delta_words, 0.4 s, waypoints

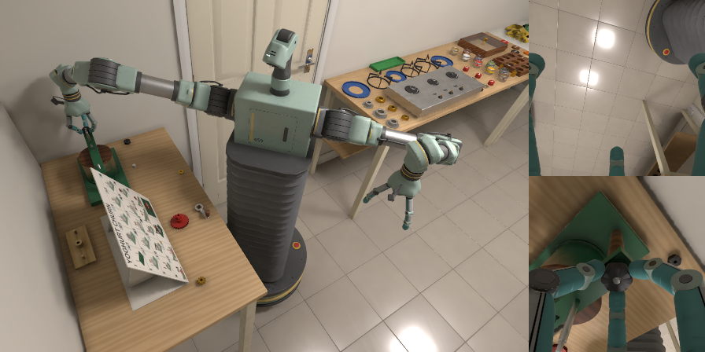R -672 929 1074, 0 100 0, 66 0 75, 28, tips 0 -22 146, 19 11 146, -19 11 146. L 476 827 660, 0 100 -1, -97 0 23, 142, tips 0 82 147, 71 -41 147, -71 -41 147. Base. Camera 1113, 5 73 68, 100 -7 0

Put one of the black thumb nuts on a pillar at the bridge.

R left 1 up 1 near 1 ccw 36 open 5t500497500i502501500m498501500 L right 0 B500500500
